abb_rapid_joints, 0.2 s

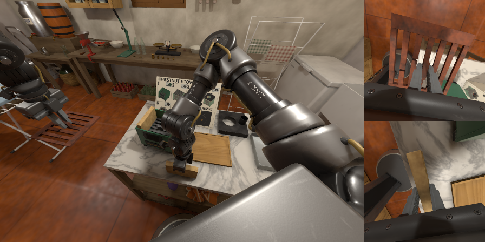R joints 106 7 -128 133 -52 -10 -28, 348 -123 82, 0 0 -100, 82 -57 0, 24. L joints 124 23 -127 83 -72 34 20, 593 264 292, 0 0 -100, 82 -58 0, 12. Torso joints 778. Base. Head -23 46. Camera 126 -31 635, 64 -27 -72, -38 -92 0
T_ROB_R: MoveAbsJ [106.2,7.2,-127.7,133.2,-52.5,-10.5,-28.3], vmax, fine, tool0;
T_ROB_R: g_MoveTo 23.7;
T_ROB_L: MoveAbsJ [123.9,22.6,-126.8,82.7,-72.3,33.6,19.8], vmax, fine, tool0;
T_ROB_L: g_MoveTo 11.7;
Set_torso [778.1];
Set_base [0.0,0.0,0.0];
Set_head [-22.5,45.9];

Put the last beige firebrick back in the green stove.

T_ROB_R: MoveAbsJ [107.6,7.3,-126.9,134.2,-52.6,-9.4,-27.5], vmax, fine, tool0;
T_ROB_R: g_MoveTo 0.0;
T_ROB_L: MoveAbsJ [124.3,22.7,-126.6,83.0,-72.5,33.7,19.9], vmax, fine, tool0;
T_ROB_L: g_MoveTo 0.0;
Set_base [-0.1,0.0,0.0];
Set_head [-22.4,45.9];
